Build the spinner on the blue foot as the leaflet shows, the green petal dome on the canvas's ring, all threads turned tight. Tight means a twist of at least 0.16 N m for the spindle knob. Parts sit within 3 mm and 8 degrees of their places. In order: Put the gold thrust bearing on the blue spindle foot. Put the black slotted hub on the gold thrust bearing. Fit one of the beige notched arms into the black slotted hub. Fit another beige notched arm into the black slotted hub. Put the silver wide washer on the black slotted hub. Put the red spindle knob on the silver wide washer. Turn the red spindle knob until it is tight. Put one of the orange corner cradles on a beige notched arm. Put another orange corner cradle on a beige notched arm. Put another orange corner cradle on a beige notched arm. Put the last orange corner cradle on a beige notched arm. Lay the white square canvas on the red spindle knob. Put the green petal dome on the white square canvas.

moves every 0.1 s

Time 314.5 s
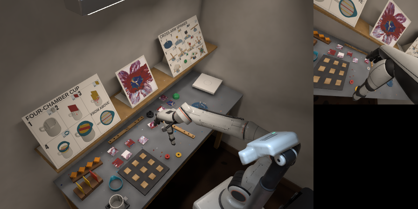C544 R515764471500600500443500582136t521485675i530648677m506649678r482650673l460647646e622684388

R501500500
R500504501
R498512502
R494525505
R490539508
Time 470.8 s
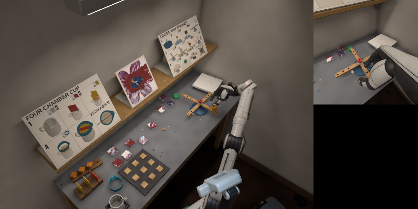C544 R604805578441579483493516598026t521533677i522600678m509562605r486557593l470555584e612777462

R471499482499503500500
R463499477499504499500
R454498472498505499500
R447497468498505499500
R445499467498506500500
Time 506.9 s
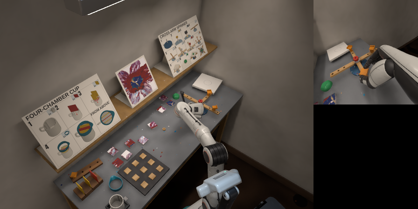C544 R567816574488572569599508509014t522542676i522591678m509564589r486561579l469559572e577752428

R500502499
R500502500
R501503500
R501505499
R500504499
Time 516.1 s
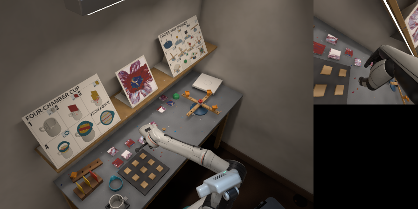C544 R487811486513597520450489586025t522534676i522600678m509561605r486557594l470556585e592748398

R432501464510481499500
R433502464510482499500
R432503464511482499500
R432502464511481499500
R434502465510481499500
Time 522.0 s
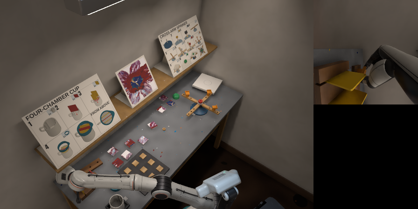C544 R379833441506578563400503506013t521541676i522590678m509562592r486558582l470558574e512788403

R502490500m500502498r499502498l500501498
R503488499501500500500
R504485498504501501500
R506481495509501502500
R509474491516502503500
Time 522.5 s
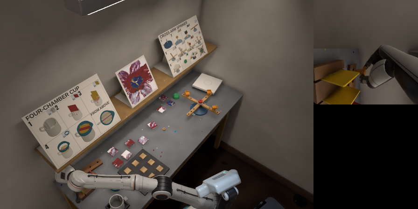C544 R380827441505575566400501507014t521541676i522590678m509564589r486560580l469559572e514786401

R512465489521502505500
R515463489523503505500
R519466491522505505500
R525476495517508504500
R533485501511511503500
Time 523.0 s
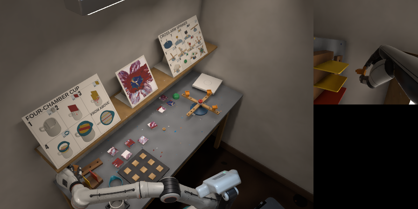C544 R389807438506546589402487513014t521541676i522590678m509564589r486560580l469559572e522776393

R544496508504515503500
R554503514500519503500
R560506516498522504500
R563507517497524504500
R564507517496524504500
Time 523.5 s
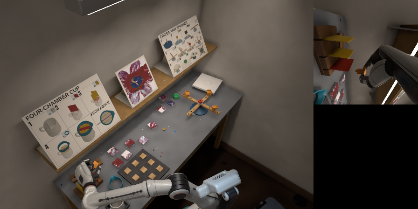C544 R419809444530547583412480544014t521541676i522590678m509564589r486560580l469559572e532767394

R565507518496524504500
R566507518497524504500
R566508519497525504500
R565507519496524503500
R564507519496524503500
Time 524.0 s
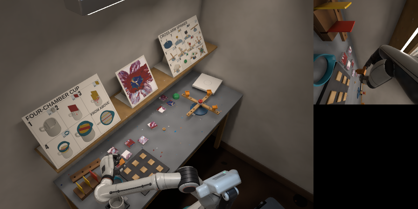C544 R455814454555557561440477576014t521541676i522590678m509564589r486560580l469559572e544759398

R556505517497521503500
R548503517497517502500
R542500522497513502500
R537497529497509502500
R537494538496507503500
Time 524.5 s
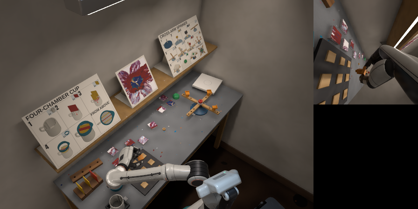C544 R481815465565564541464479591014t521541676i522590678m509564589r486560580l469559572e555753403

R539491546495506504500
R541489551495505505500
R544489554495505506500
R545488555495505506500
R544488555495504506500
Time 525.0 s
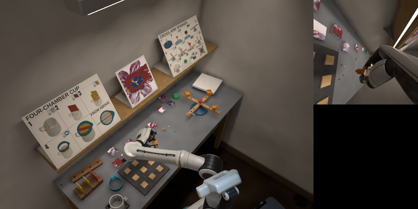C544 R500812489563572528475486596014t521541676i522590678m509564589r486560580l469559572e570749408

R544488556496504506500
R545488556496504506500
R545488555496504506500
R545488556496505506500
R545488556496505506500
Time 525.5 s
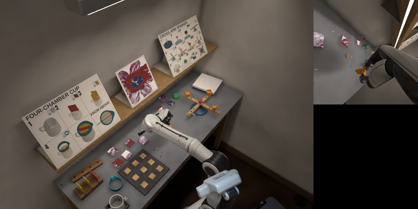C544 R525806521556582512486496599014t521541676i522590678m509564589r486560580l469559572e575749413

R545489556496504506500
R546488556497504506500
R545489556497504506500
R544491555497504504500
R543496554498503502500
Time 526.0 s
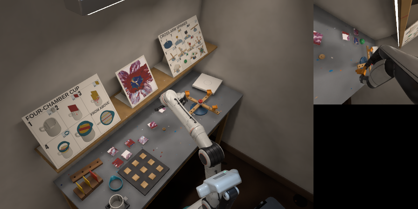C544 R546801548549587499494504600014t521541676i522590678m509564589r486560580l469559572e572753430

R538507550500500498500
R533518544502497494500
R524527535503494490500
R516529524505493488500
R509524514505494490500
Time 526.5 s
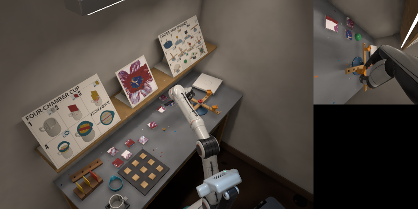C544 R563809572556583500492506599014t521541676i522590678m509564589r486560580l469559572e571760443

R504515507504495493500
R501506503
hold
hold
hold
hold
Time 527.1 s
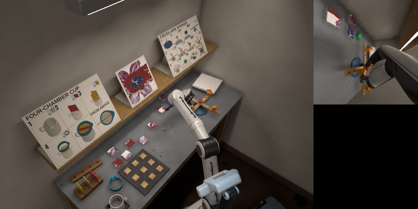C544 R565815576563578506487503599014t521541676i522590678m509564589r486560580l469559572e571759443

R499500499
hold
hold
hold
R501500499500501501500
R502502499500502501500
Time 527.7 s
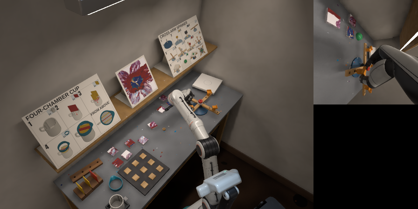C544 R565815575562578506488503599014t521541676i522590678m509564589r486560580l469559572e571759443

R504503499500503501500
R504502499500503502500
R502501499
R501502499
R500503499t501519495i503483495r500502499
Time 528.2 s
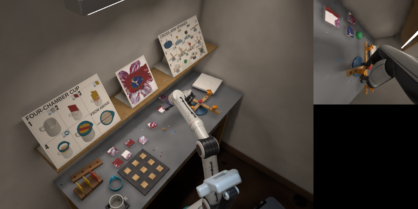C544 R566817575561579504491503600014t521541676i522590678m509564589r486560580l469559572e571760444

R500503499
R500503499
R501504499
R501504499
R500503499
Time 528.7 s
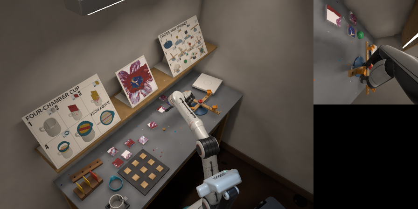C544 R566820575561579504491502600014t521541676i522590678m509564589r486561579l469559572e571760444

R500501499
hold
hold
R504499496500496500500
R509500492501491500500
R515499488501486500500
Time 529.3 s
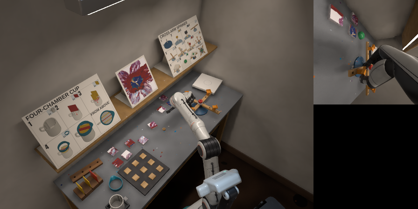C544 R567820574561579508484502599014t521541676i522590678m509564589r486561579l469559572e573757440

R518499486500481500500
R521498486500479501500
R522499487500480501500
R522500490500481501500
R521500492500482501500
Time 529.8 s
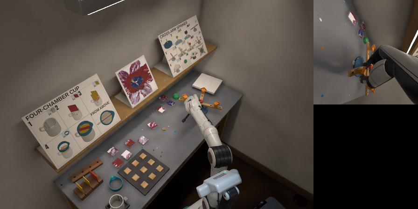C544 R578820569555578530449502586014t521541676i522590678m509564589r486561579l469559572e583750423

R519499494500485501500
R518498496500486501500
R517499497499487501500
R516499497499488501500
R514499498500489501500
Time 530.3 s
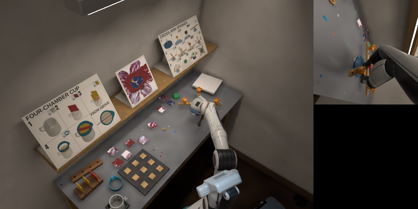C544 R586820568544579543428502570014t521541676i522590678m509564589r486561579l469559572e587749418

R510499499500492500500
R505499500
hold
hold
hold
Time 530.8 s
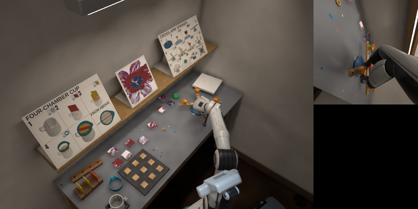C544 R589820568541579546423502564014t521541676i522590678m509564589r486561579l469559572e588749418

Rt502510498i501491498
Rt500499500i500499500
R500499499i500501500
Rt500499500i500501500
Rt500499500i500502500
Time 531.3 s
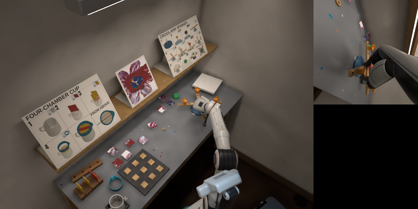C544 R589820568541579546424502564018t521539677i522592678m509564589r486561579l469559572e588749418

Rt500498500i500502500
Rt500493500i500506500m500497504r500498505l501498505
Rt500495500m500497510l500498505
Rm500497511r500497509l501497508
Rm500500509r500499506l500499505
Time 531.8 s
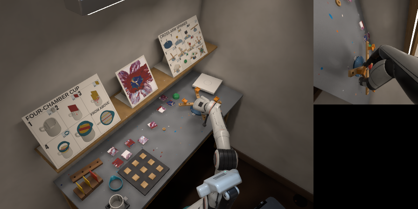C544 R589820568541579546424502564025t521534677i522599678m509561598r486559586l469557578e588749418

Rt501500500m500500503r500501505l500500504
Ri499501500m499501503r500500503l501500502
R500496499m499501503r500500503l501500502
R500492499r500499502l501500502
R501479501501501503500m500501502r500499502l500500502
